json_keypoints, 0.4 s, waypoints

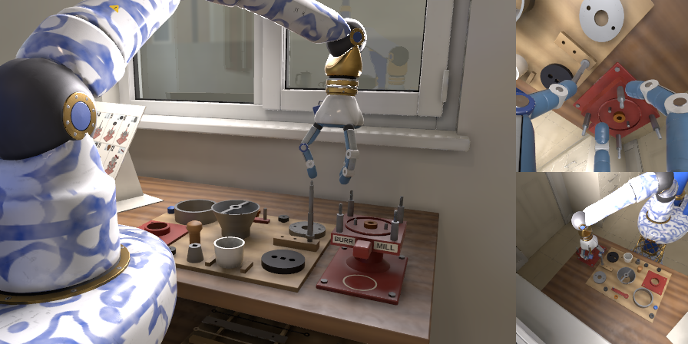R 549 -186 162, -10 2 -99, 23 -97 -4, 61, tips 0 -40 147, 33 19 147, -33 19 147. Camera -244 -387 352, 89 41 -23, 42 -91 0
{"arm": {"points": [561.5, -187.9, 281.2, 539.7, -146.4, 163.6, 558.5, -225.2, 160.2], "thumb": [0.0, -39.7, 147.0], "index": [32.9, 19.1, 146.8], "middle": [-32.9, 19.0, 147.0]}}

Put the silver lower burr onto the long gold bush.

{"arm": {"points": [594.4, -132.5, 241.3, 562.1, -85.7, 122.0, 618.4, -181.1, 120.8], "thumb": [0.0, -53.7, 147.0], "index": [45.1, 26.3, 146.7], "middle": [-45.1, 26.3, 146.8]}}
